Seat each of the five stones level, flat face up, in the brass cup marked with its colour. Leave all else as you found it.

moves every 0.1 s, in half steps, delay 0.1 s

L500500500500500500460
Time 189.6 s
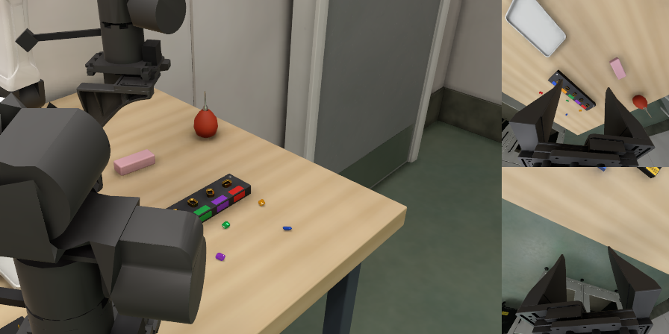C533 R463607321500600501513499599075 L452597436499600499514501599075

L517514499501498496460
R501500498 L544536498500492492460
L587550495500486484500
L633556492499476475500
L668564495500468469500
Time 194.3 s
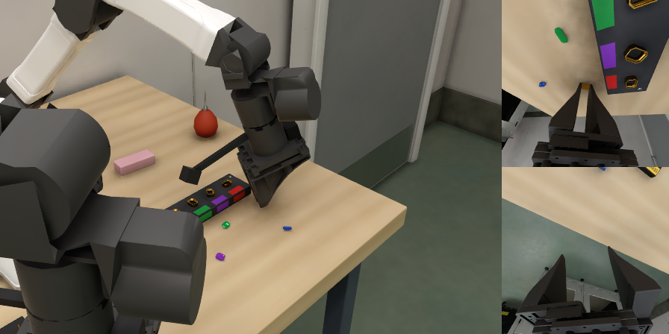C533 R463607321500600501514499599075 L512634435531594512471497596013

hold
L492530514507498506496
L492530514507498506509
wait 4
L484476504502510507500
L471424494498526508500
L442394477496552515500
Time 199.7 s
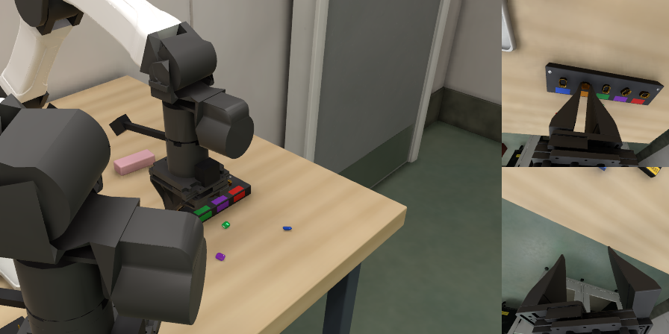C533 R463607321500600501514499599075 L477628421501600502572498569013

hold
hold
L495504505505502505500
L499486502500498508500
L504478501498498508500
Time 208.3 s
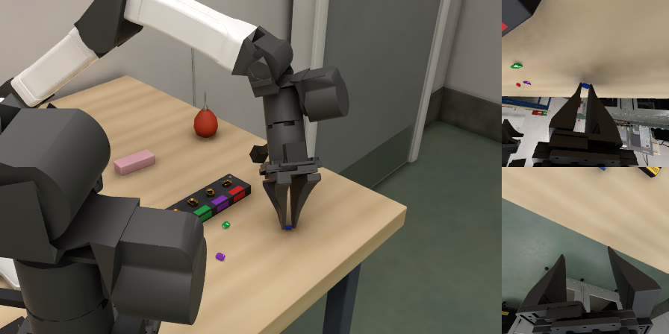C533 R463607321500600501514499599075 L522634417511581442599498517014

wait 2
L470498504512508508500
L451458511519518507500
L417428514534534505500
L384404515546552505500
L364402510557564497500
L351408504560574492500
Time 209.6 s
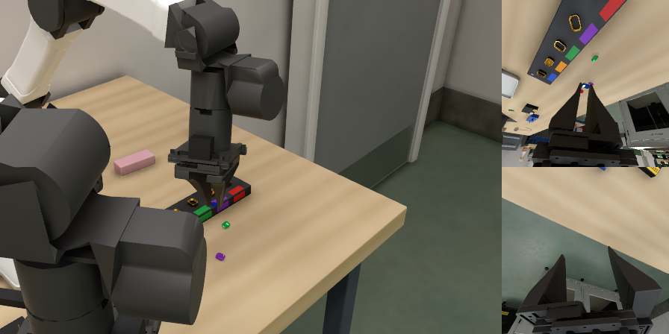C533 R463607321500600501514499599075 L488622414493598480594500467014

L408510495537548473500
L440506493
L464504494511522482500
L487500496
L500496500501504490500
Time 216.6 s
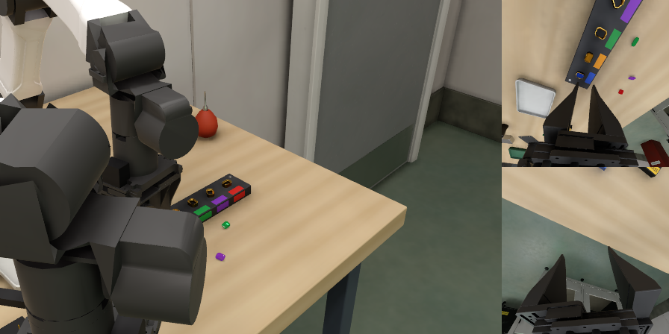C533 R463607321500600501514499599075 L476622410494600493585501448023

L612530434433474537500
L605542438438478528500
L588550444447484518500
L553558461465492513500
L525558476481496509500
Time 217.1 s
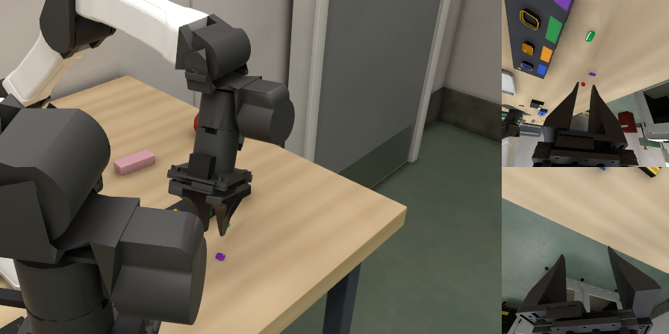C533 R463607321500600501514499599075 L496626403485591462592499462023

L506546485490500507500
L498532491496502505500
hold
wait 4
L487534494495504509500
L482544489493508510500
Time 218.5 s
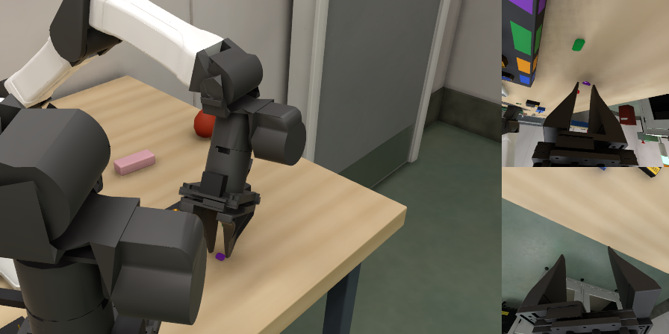C533 R463607321500600501514499599075 L496633401480587455592501461023

hold
hold
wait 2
L492536500502502507497
hold
L489536503502500509497
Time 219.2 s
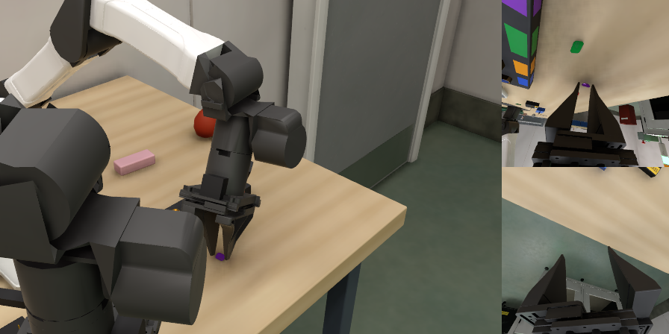C533 R463607321500600501514499599075 L496634400481587455592500461020

hold
L489536503502500509497
hold
L486536504503500511497
hold
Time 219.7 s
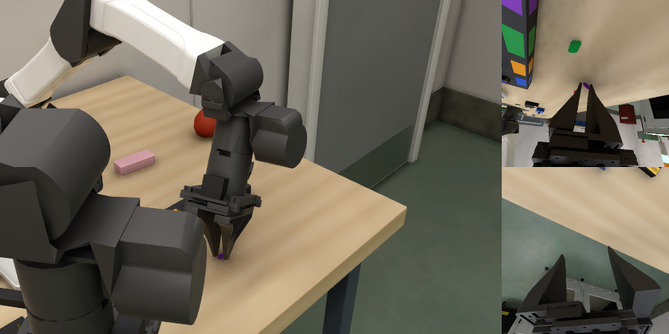C533 R463607321500600501514499599075 L497634400481587455592499461011

L484536504503500511497
hold
L484536504
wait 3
L484536504503500511518
hold
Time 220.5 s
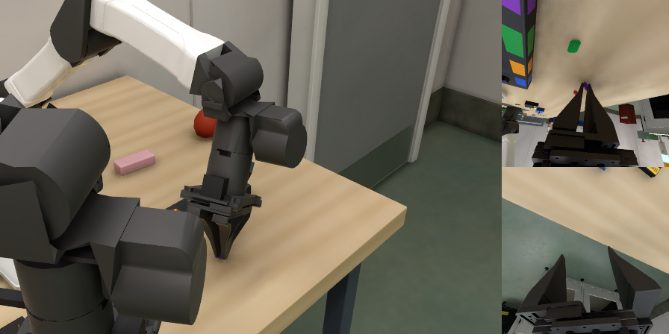C533 R463607321500600501514499599075 L496634400481587455592500461014

L489536503
hold
hold
hold
L495514509512496503497
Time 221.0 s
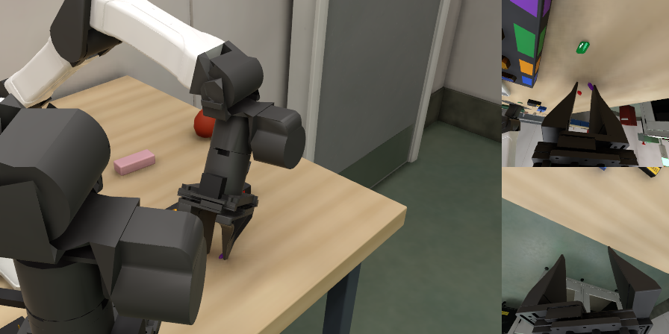C533 R463607321500600501514499599075 L495634401479587455592502461026

L496492515523490500500
L500480515534482491500
L508472508541478480500
L505488497
L500512492525490486500
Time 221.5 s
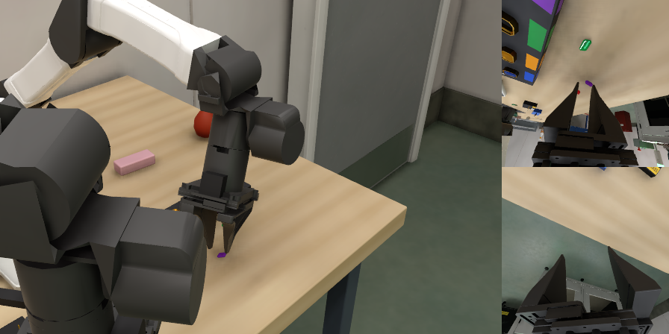C533 R463607321500600501514499599075 L496631401485592463594502466023

L497522497
L501522502509496498500
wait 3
L499520504
hold
hold
L498510501502474509500
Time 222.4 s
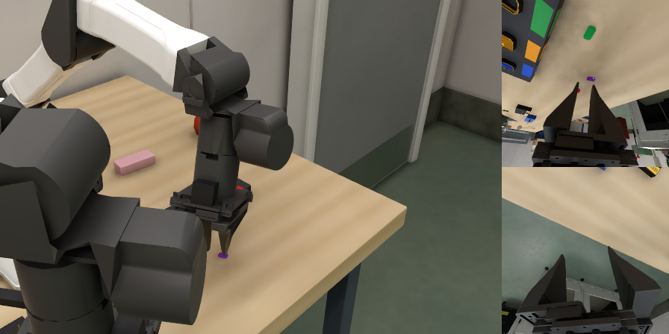C533 R463607321500600501514499599075 L495631400489594468595500468023

L496502501501450519500
L496498499500418531500
L499494496497392541500
L502496494495376546500
L500500500498368553500
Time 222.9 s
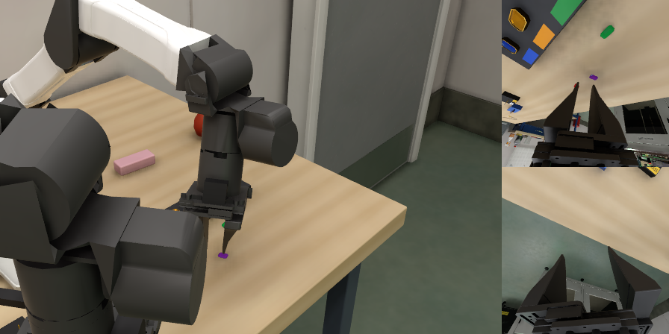C533 R463607321500600501514499599075 L496629399491593464600509499023

L498506499498368560500
L500508492498370560500
L502508486495372561500
L502508484497374563500
L502506484497374563500
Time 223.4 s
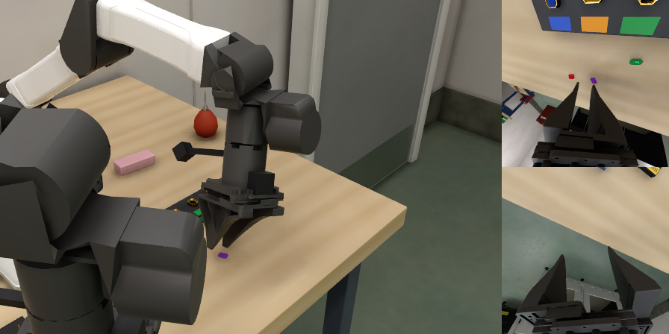C533 R463607321500600501514499599075 L496629401492590458578532554023

L504504487498376566500
L508494488496376565500
L507486491496378567500
L507482491497378570500
L511472491497378570500
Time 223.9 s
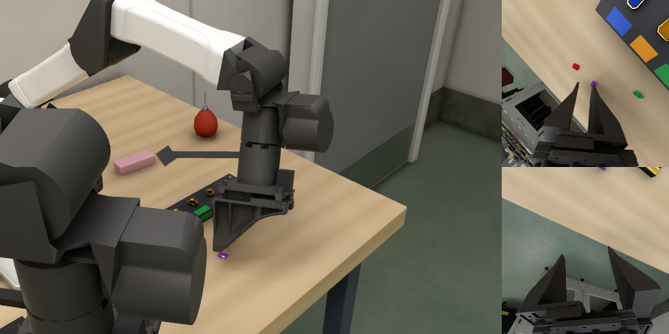C533 R463607321500600501514499599075 L496630401491588453520548586023

L514462485500378568500
L517456484500378568500
L516458486501378571500
L516466488504380574500
L515472492506382574500
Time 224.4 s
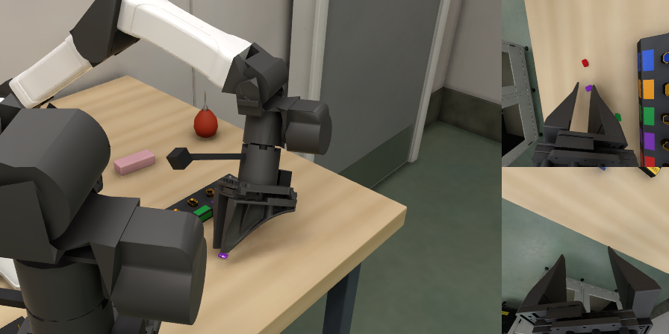C533 R463607321500600501514499599075 L496630401488586450445536576023

L514476494509388571500
L514476496507402562500
L511476497506420552500
L509474498502442536500
L507474498
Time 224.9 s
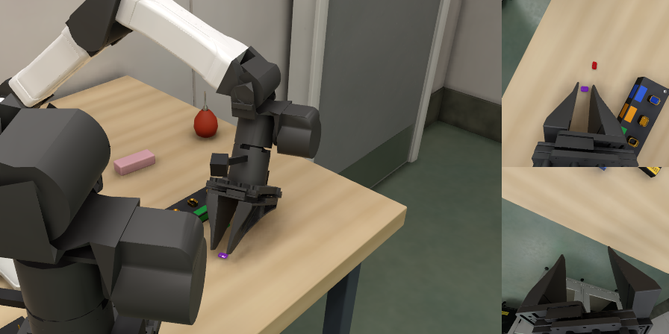C533 R463607321500600501514499599075 L496631401483585450409506541023

L506474500497478510500
L504474499495490503500
hold
hold
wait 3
L508482500493498494500
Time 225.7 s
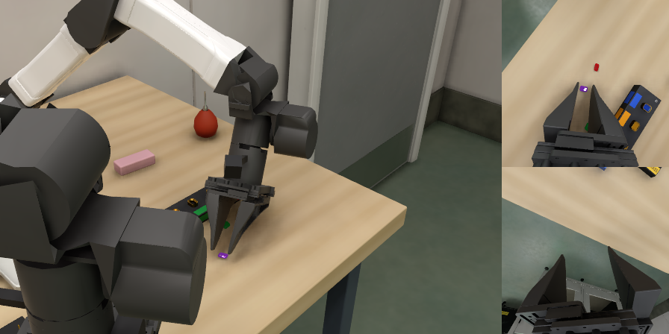C533 R463607321500600501514499599075 L496631400483584449406501534023

L512490501491496493500
L510492501
L508496502493496496500
L503512505496496501500
L496530507500496508500
L493532509
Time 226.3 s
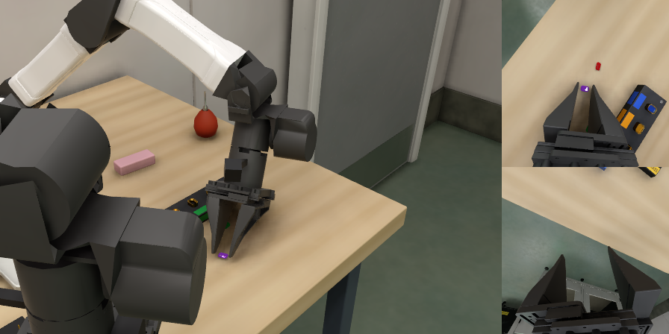C533 R463607321500600501514499599075 L497633401484584448406502533023

L493532509
L493530509501498511500
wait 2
L493528510501496513500
L493530510
L490538512502496515500
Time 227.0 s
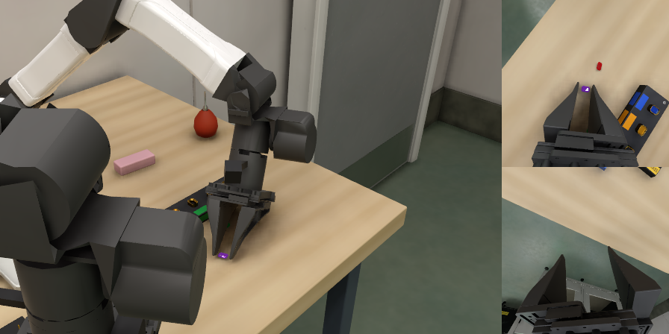C533 R463607321500600501514499599075 L497633400484584448406502533023

L489544511
L489546511504496516500
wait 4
L483548516506498516500
L481548517506500516500
L478556519505500518500
L476564520507500521500
hold
hold
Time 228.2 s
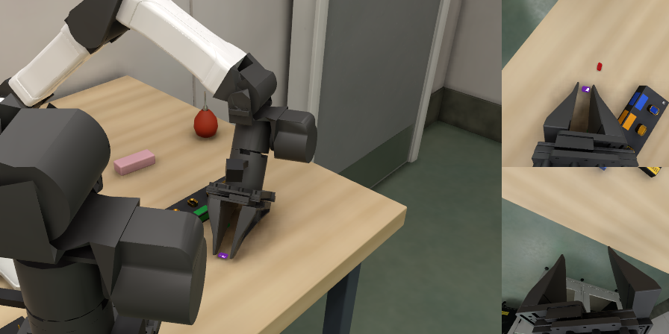C533 R463607321500600501514499599075 L497633400483583447406502533023

hold
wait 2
L474542518511528511500
L472520517513548506500
L482514512513548499500
L490510506509534496500
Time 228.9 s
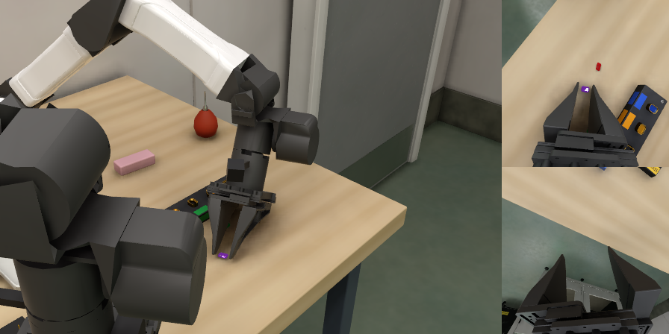C533 R463607321500600501514499599075 L497634400480583448407500536023

L487524509511520499500
L476536510510510507500
L478542506
hold
hold
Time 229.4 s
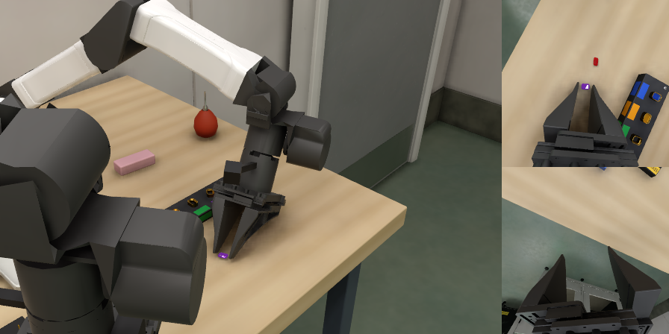C533 R463607321500600501514499599075 L496634401475584453412501548023

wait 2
L482538503508504508497
L482538503508504508496
hold
L482538503508504508497
hold
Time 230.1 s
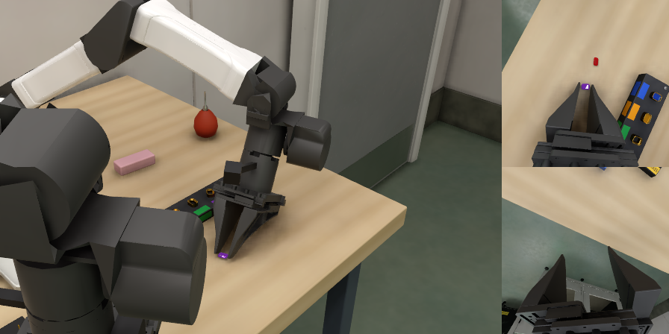C533 R463607321500600501514499599075 L496634401475584453412501548016

L482538503509504507497
hold
L482538503509504507497
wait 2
L482538505508504508496
L482538505508504508509
hold
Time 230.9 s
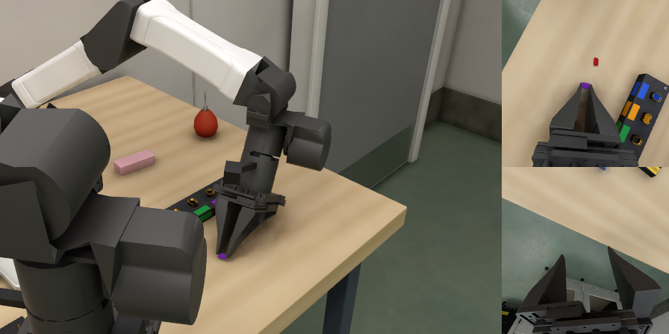C533 R463607321500600501514499599075 L496634401475584452412501548013

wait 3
L503508503512508480500
L522480502517512453500
L532468505530520421500
L542460507546528395500
L545456510558534381500
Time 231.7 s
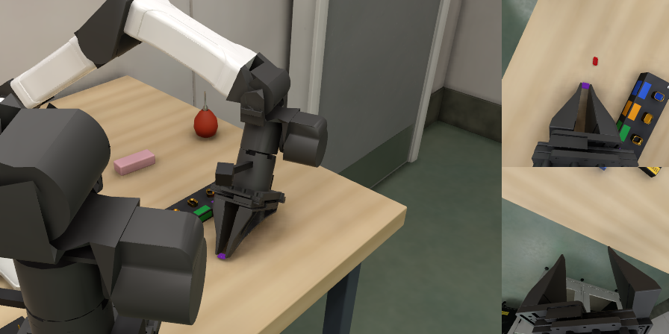C533 R463607321500600501514499599075 L496633401486591460416510553013

L547454511566538377500
L546462515573538381500
L540472522581536390500
L534478528589532398500
L529480529595528404500
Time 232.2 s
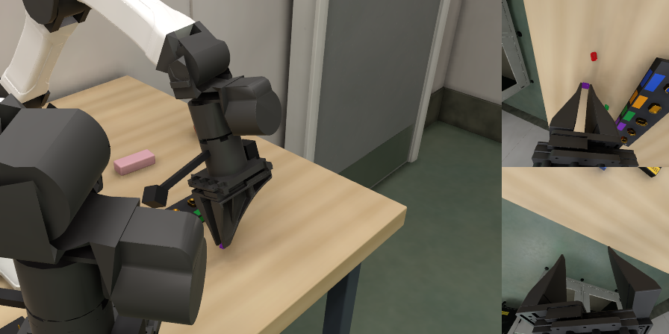C533 R463607321500600501514499599075 L497628401534594490443529577013

L523490529601526414500
L518498526601524422500
L516494517591520434500
L516494509576514444500
L514508508556508462500
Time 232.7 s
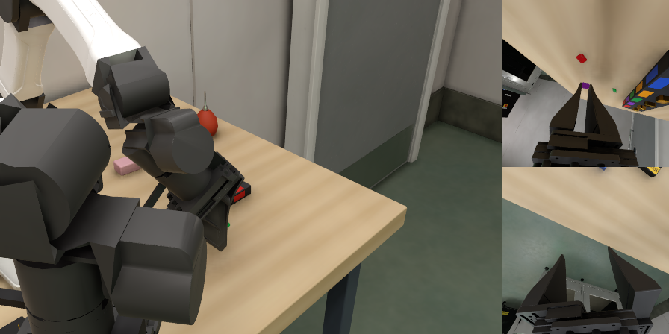C533 R463607321500600501514499599075 L497627401565573518463510592013

L510518507540504476500
L510514503525502486500
L511508499511500491500
hold
hold
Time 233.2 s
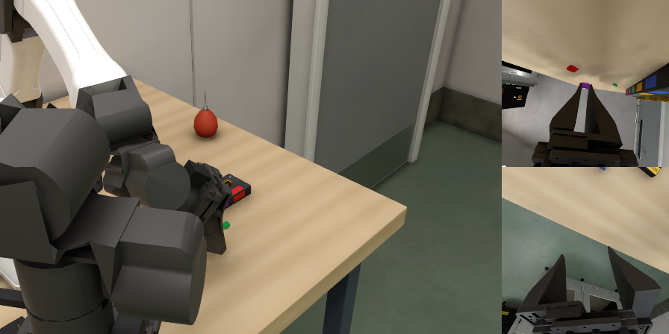C533 R463607321500600501514499599075 L497629402573562529466496594013

L508504494501500496500
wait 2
L506512493501498496500
L507520491499496496500
L508524492
L508528494501496498500
L508524494
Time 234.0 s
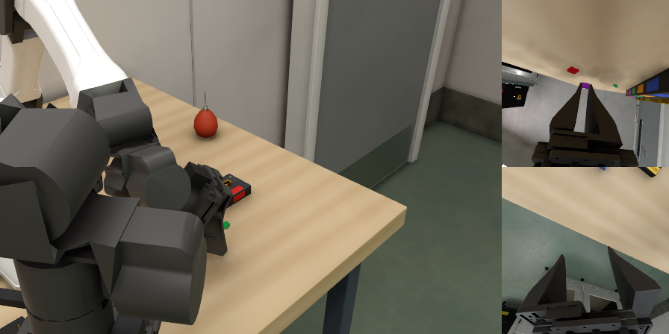C533 R463607321500600501514499599075 L497631402573562530465496594013

L508518494
hold
hold
hold
hold
hold
L500500500500500500500
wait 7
L500500500500500500513
hold
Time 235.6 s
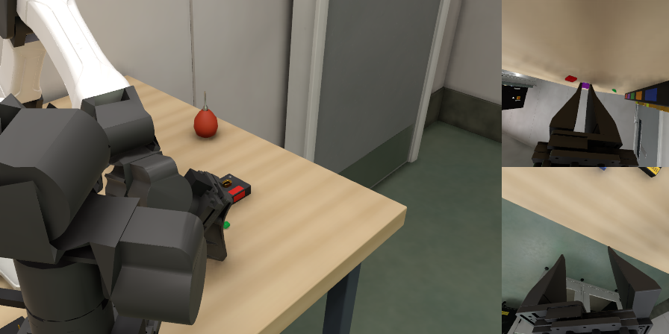C533 R463607321500600501514499599075 L497633402572562530465495593015

hold
hold
hold
hold
L489480501495506519497
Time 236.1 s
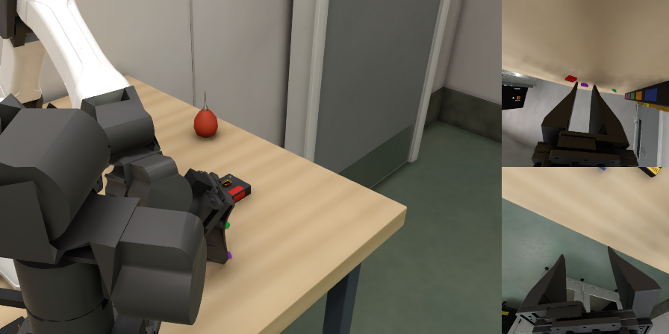C533 R463607321500600501514499599075 L497633402572562531465495593026

L479466502491514545500
L466470503482524580500
L458476503472530606500
L469488506470526606500
L477516508473524596500
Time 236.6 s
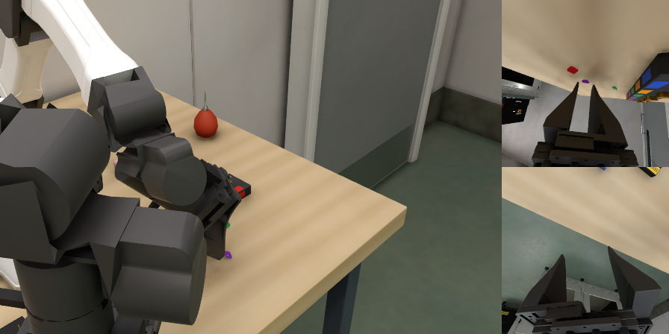C533 R463607320500600501514499599075 L497629401562575523470495595023

L476548510485520575500
L475562508493514554500
L476550506499510533500
L485528500500506516500
L495508495
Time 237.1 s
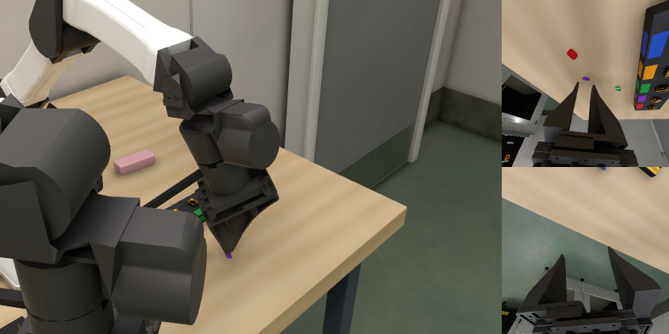C533 R463607321500600501514499599075 L498631403533594510479498598023

hold
hold
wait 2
L497512497495492519500
L494520500493484533500
L498524499490482535500
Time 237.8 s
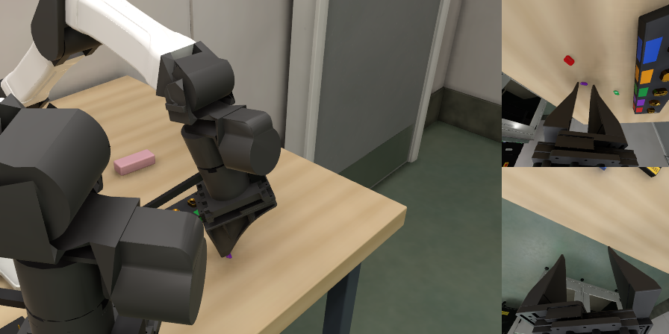C533 R463607321500600501514499599075 L498631403530595509479498598023

L503530505491482531500
L496530515497486524500
L490526514
L485530508503496513500
L484536506505498512500
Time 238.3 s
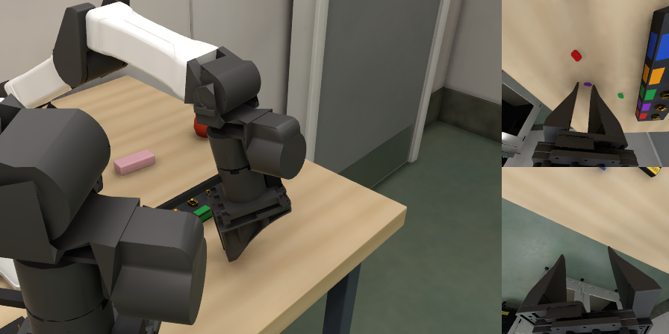C533 R463607321500600501514499599075 L500633403520598506473499596023

L486538506
hold
hold
hold
hold
L490532506504498509497
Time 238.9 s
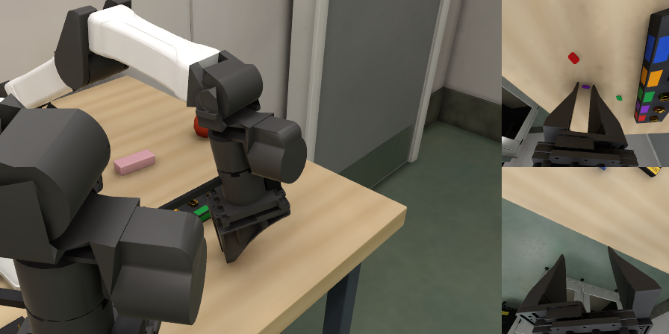C533 R463607321500600501514499599075 L499634403519598507473498596023

L490532506504498509496
hold
L488532505504498509497
hold
L488532505504498509497
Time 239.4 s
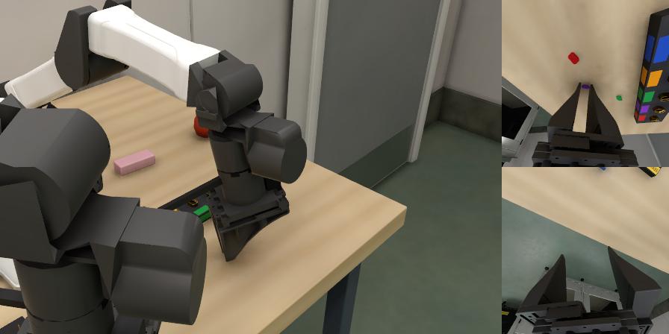C533 R463607321500600501514499599075 L499634403518598507473498596016

hold
L490532506504498509497
hold
hold
L488532505504498509496
L488532505504498509509
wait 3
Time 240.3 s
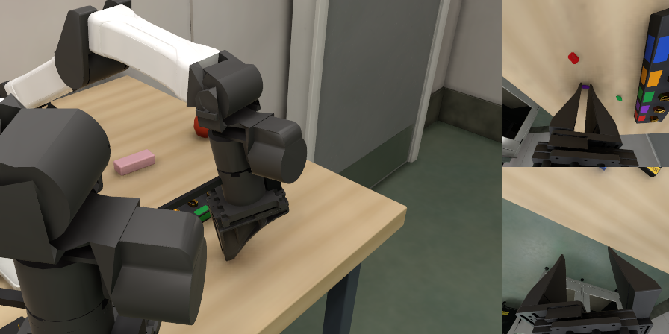C533 R463607321500600501514499599075 L499634403518598507473498596013

hold
L506474508499502496500
L522420517497506481500
L530392548498512464500
L527376589501516446500
L513382632505520437500
L501410658508518434500
L498454655508516440500
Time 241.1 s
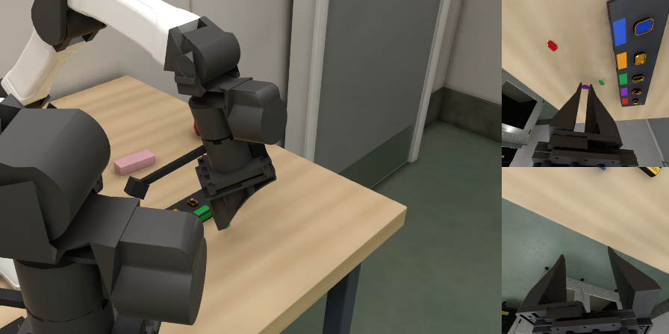C533 R463607320500600501514499599075 L497623414530595507478499598013

L496494632509514453500
L494520594509510469500
L493530562507506483500
L497518532503502490500
L504502516500500494500
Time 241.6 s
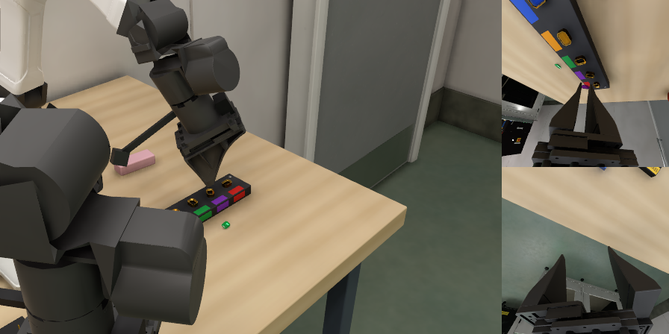C533 R463607321500600501514499599075 L491625435545589511483496599013

hold
hold
L507484506
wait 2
L509492507498496493500
L509502507496494493500
L506516508497494495500
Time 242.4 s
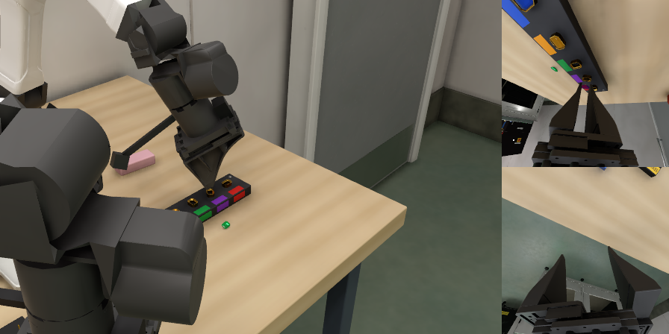C533 R463607321500600501514499599075 L491625435546588511483497599013

L501530511500494500500
L499528510
L502522509502496501500
L502518507
hold
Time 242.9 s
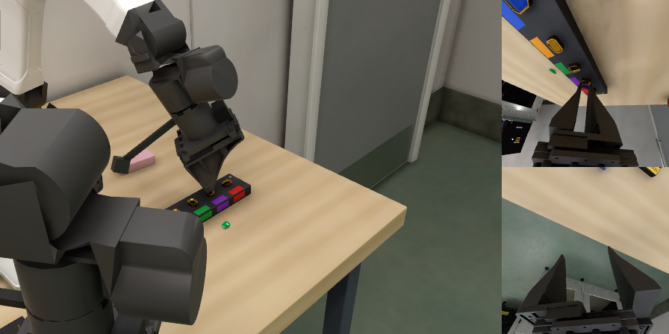C533 R463607321500600501514499599075 L491627435546588510482498598013

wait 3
L499518510503496503500
hold
L497522510
L497524510
hold
L497524510
hold
L499522510503496503500
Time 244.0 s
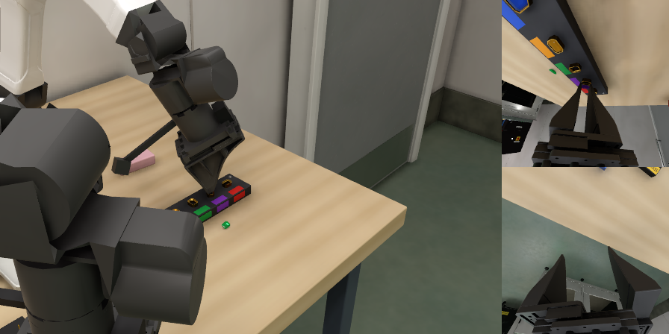C533 R463607321500600501514499599075 L491628435546588510482498598013

hold
L499520510
hold
L499518510503496503500
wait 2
L499518510503496503510
L499518510503496503507
hold
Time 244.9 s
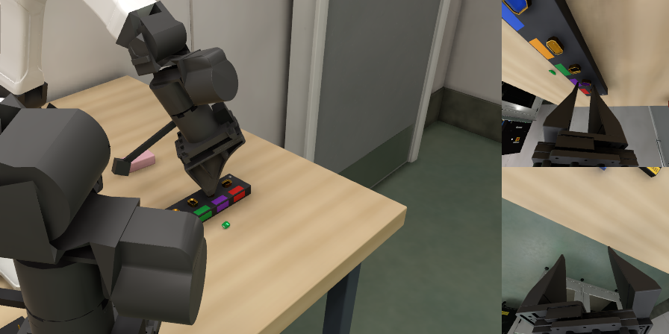C533 R463607321500600501514499599075 L491628435546588510482498598021

hold
L490510507502498515500
L470496504498502537500
L458484503493504562500
L454472502484502585500
L460470501480502592500
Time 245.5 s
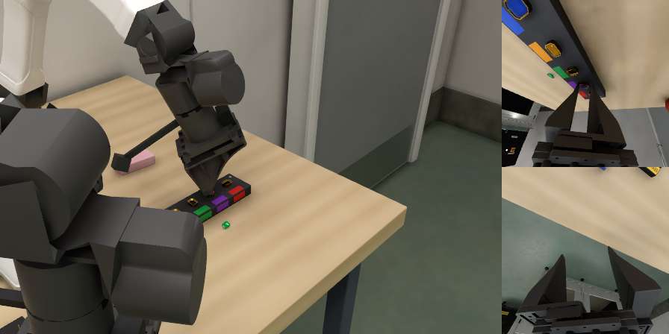C533 R463607321500600501514499599075 L490628435537592510483496598020

L467486505481500588500
L469504508487502575500
L474516505493502556500
L481516501494502536500
L490510497497502520500
